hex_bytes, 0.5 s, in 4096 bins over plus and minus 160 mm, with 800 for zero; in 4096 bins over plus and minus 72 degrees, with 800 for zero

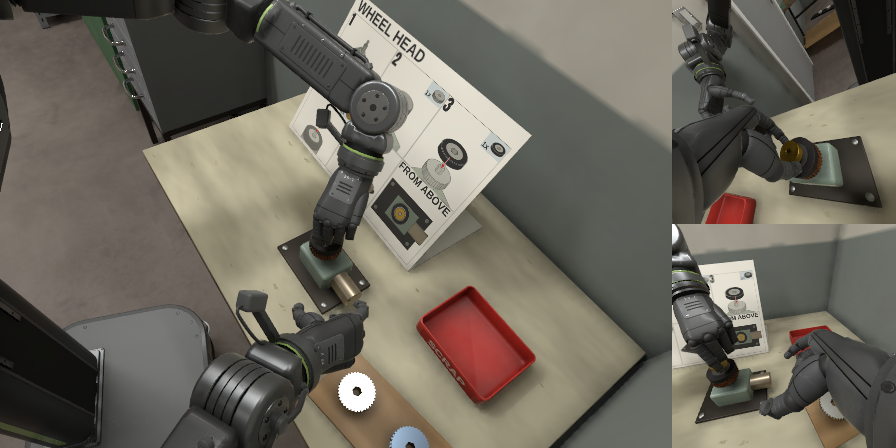R 38 516 223, -7 71 70, 100 0 10, 45, tips 12 0 104, 13 79 105, 5 37 62, -8 34 55, -18 33 50. L 36 541 357, 0 100 -1, 44 1 90, 16, tips 13 -18 105, 13 -58 105, 5 -36 62, -9 -34 56, -18 -33 50. Base. Camera 1458, 7 82 57, 100 -9 0

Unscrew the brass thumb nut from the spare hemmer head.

8047FB8008008008007228008008008008008008008008008008008008008008008008057F78017FC24AFFB8137537CB80D8A47C68017FF7C08008007D680A8017D5800800800
